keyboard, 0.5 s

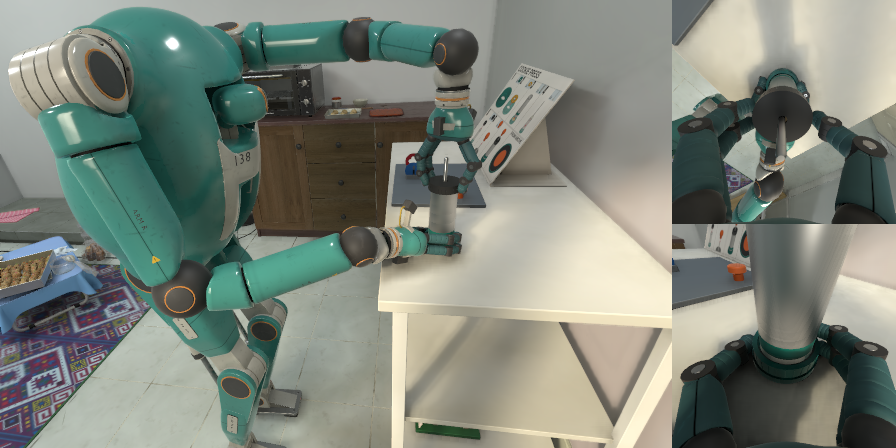R 200 409 674, 79 28 55, 60 -12 -79, 63, tips 0 -41 146, 12 37 146, -12 42 147. L 202 280 671, 0 100 -1, 64 -1 -76, 60, tips 0 38 145, 12 -39 147, -12 -39 146. Base. Camera 1205, -3 47 88, 100 7 0

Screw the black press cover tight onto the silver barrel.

R> x15 index 0 -1 0 middle 0 -1 0 L> r1 w3 q51 j1 z16 thumb 0 10 0 index 0 -5 0 middle 0 -4 0
